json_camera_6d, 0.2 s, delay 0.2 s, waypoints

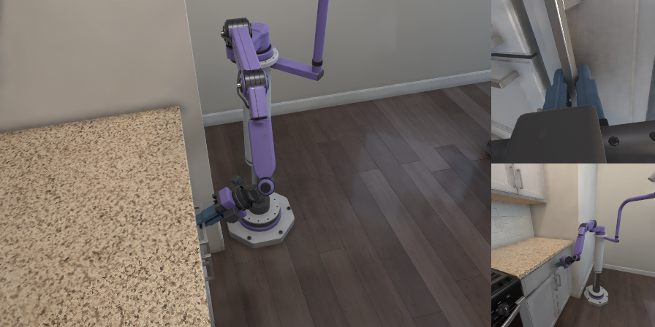R -126 164 1050, -84 49 22, -50 -55 -67, 12. Camera 882, -4 -72 -69
{"arm": {"position": [-0.126, 0.164, 1.050], "rotation": [0.206, 0.674, -0.709, -0.497, -0.552, -0.669], "gripper": 0.012}}

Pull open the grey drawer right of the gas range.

{"arm": {"position": [-0.114, 0.161, 1.050], "rotation": [0.206, 0.673, -0.711, -0.563, -0.513, -0.648], "gripper": 0.000}}
